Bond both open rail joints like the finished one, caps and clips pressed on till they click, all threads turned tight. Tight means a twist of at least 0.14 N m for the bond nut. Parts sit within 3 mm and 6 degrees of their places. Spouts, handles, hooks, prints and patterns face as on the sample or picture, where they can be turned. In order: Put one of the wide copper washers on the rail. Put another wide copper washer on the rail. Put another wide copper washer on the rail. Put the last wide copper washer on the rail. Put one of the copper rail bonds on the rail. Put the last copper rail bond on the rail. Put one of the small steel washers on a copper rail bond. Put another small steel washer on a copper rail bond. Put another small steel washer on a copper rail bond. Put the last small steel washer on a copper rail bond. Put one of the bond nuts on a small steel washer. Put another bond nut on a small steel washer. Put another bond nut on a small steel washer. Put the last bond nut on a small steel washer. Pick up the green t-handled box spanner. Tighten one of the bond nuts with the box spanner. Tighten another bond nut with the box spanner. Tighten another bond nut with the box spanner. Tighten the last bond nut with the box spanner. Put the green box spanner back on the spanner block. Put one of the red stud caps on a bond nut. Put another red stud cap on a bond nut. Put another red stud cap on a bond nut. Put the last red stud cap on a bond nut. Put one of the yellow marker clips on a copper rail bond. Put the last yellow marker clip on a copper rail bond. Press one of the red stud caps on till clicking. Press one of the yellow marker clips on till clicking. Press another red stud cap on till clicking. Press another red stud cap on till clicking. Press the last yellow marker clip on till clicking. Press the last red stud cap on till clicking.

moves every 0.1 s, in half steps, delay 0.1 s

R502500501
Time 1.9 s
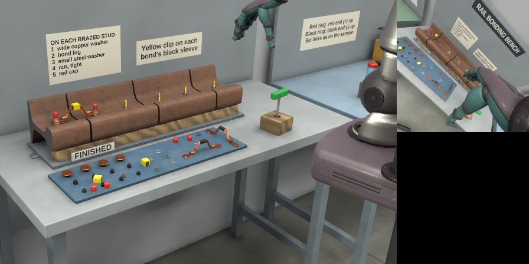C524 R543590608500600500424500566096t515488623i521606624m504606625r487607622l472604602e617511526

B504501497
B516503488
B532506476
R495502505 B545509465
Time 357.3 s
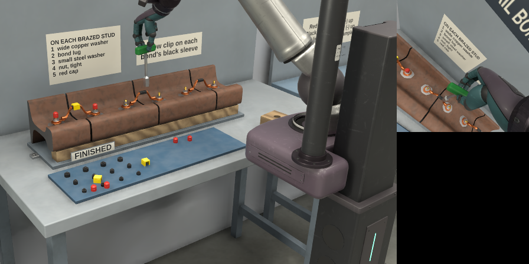C524 R464613663501600501424500565014t514533624i523561625m505562625r490543556l478542551e525538570

R480498482499454502500
R480498482500452500500
R478500481500452500500e503508534
R478500481500452500500
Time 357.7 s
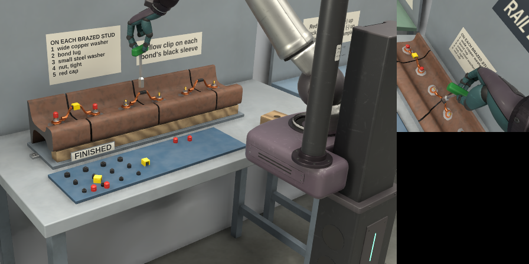C524 R460613660501600501410500543014t514533624i523561625m505562625r490543556l478542551e529537576

R478502481499454502500
R480502482499454502500
R480504482499454502500t502531486
R481504480500452500500
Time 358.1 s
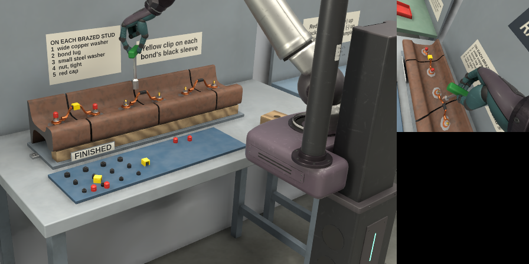C524 R456614657500600501401500517014t514533624i523561625m505562625r490543556l478542551e529539582

R481506480500452500500
R480506482500452500500
R482508483498454499500
R483510485498456499500
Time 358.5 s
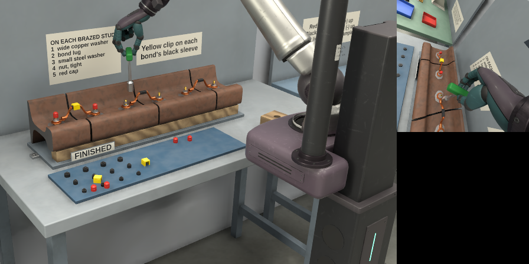C524 R452615653500600501401500489014t513533623i523561625m505562625r490543556l478542551e528542588

R487518488498464499500
R494522492499474502500
R497518495499484502500
hold
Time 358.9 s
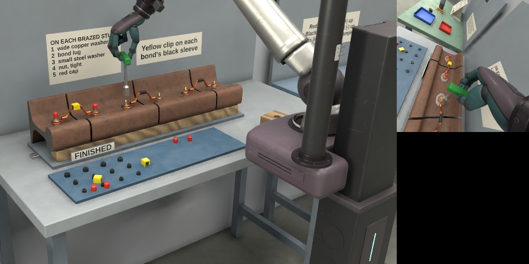C524 R450618652500600500405500469014t513533623i523561625m505562625r490543556l478542551e526547594

R502500499
hold
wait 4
R503502497
R504508495e491506495
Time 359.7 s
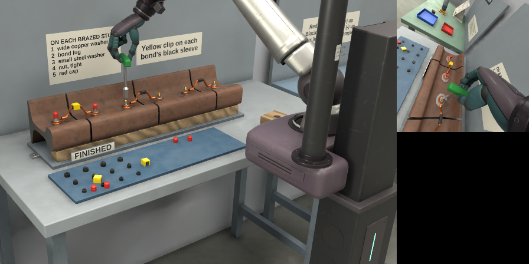C524 R449619651500600500405500467014t513533623i523561625m505562625r490543556l478542551e526548595

R504514495
R503518497
R504518501
R503516503500508500500
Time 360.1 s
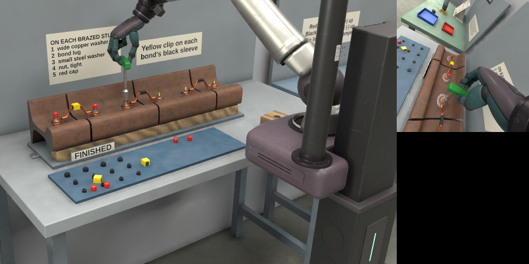C524 R449622651500600500405500467014t513533623i523561625m505562625r490543556l478542551e525549594

R503510503500546500500
R501506502501592498500
R502506501501626498500e488454387
R504506501501640498500
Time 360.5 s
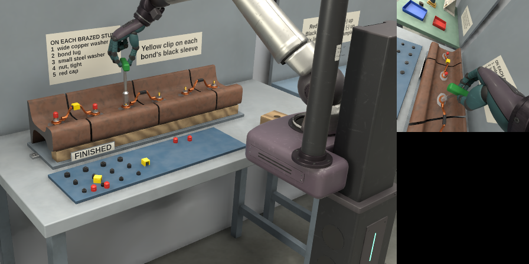C524 R449623651500600500401500488014t513533623i523561625m505562625r490543556l478542551e525546589

R506506502502638501500e446506358
R505506504502632501500
R503506503502626501500
R501504502502622501500e405616378
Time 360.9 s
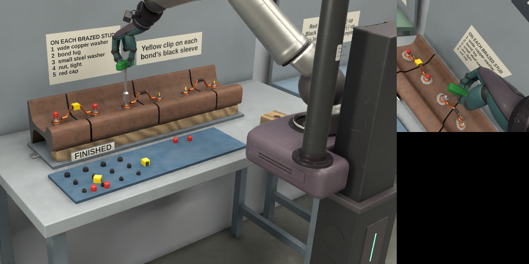C524 R449623652501600499421501561014t513533623i523561625m505562625r490543556l478542551e519544568

R502504501504624501500
R502504499504628499500
R504502499504624499500
R504494499502590499500
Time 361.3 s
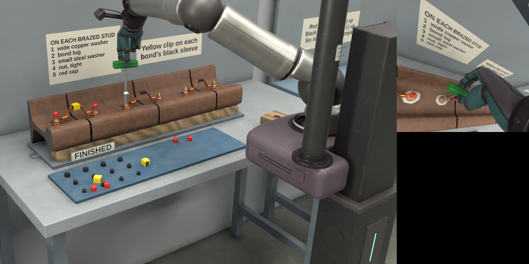C524 R449623652500600499479501598014t513533623i523561625m505562625r490543556l478542551e504563551

R506486500502540499500
R504484499500472500500
R503486497500416500500e537420487
R503492497500384500500e558384508
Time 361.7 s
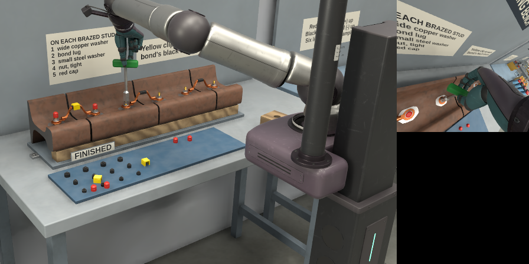C524 R449622653500600500511500599014t513533623i523561625m505562625r490543556l478542551e500572552

R505498497500374500500t504530487m501484493e576370548
R504500499502372501500
R503498497502372501500
R501494496501370502500e587422634
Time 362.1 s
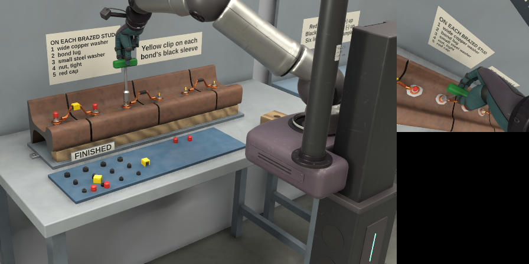C524 R450622652501600499446502584014t513533623i523561625m507563625r490543556l478542551e511552557

R499490496501364502500t504528488m498485493
R501488496499358504500i498485494
R503490497499354504500t504527489i498486495e525536640
R506494500499374504500
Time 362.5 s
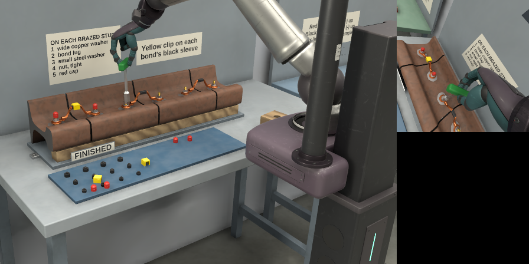C524 R449622651503600500403502523014t513533624i523560625m507563625r490543556l478542551e524542579

R506508500499418504500
R504514499497482503500
R504512499498552501500
R502506501500604500500t505526490m499486494e494458411
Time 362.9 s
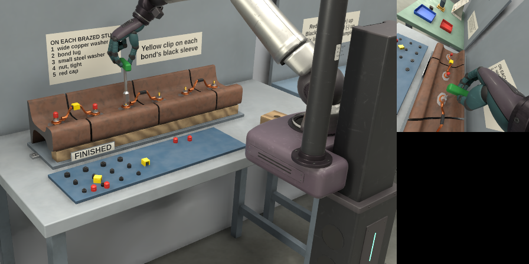C524 R449623651501600501404501471014t513533624i524560625m506563625r490543556l478542551e525548593

R504506501500634500500
R503508503500640500500e460490362
R505508504500636500500e440522359
R503506505502630501500t505527489e419560359
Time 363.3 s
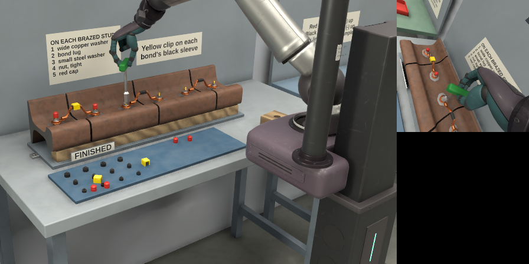C524 R449623651501600500406501534014t513532624i524560625m506562625r490543556l478542551e523542577

R503506503502626501500t505528488
R501504502504624501500
R502504501504626501500t505530487i497485494m500485493e411644419
R504504501504632499500
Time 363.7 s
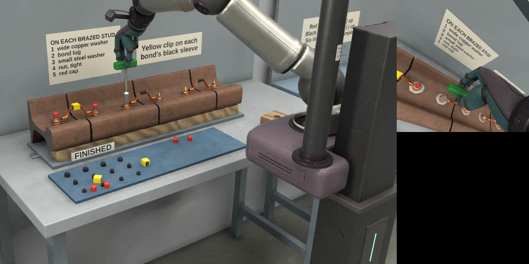C524 R450623652501600499452501588014t513532624i524560625m506562625r490543556l478542551e510553556

R504504499504614499500
R504504499504574499500
hold
R506504500500512500500
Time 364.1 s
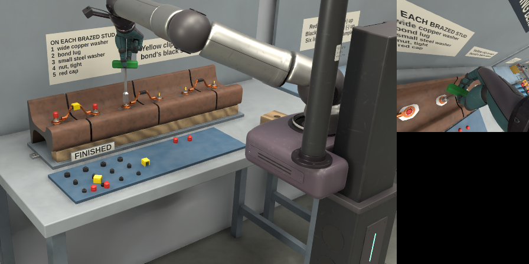C524 R449623652500600500514500599014t513533624i523560625m508562625r490543556l478542551e500573552

hold
hold
R502494501
R502486501500494500500
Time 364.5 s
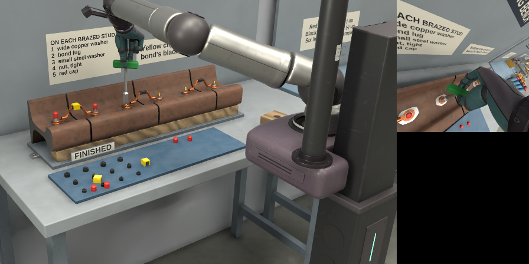C524 R450623652500600500518500598014t513533624i523560625m508562625r490543556l478542551e499574552

R500486500500456500500
R501486498500414500500t506530487m498485493e536420483
R503492497500384500500e558386502
R505496497500376500500e575370542
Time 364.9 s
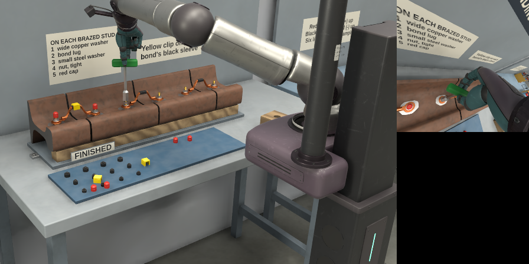C524 R449622652501600499490501599014t514532624i523561625m507562625r490543556l478542551e502568551

R505498497501374502500t505529488
R503498497501374502500e595388614
R501494496501370502500
R499490496501364502500
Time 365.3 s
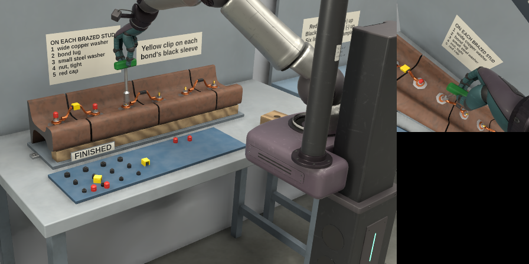C524 R450623652502600499427502568014t515532624i522561625m507562625r490543556l478542551e515547562

R501488496501358504500t504529488i499485494m499487494e551494643
R502488499499356504500e525532640
R504494499499372504500e506554620
R506508500497414503500t504528488i498486494
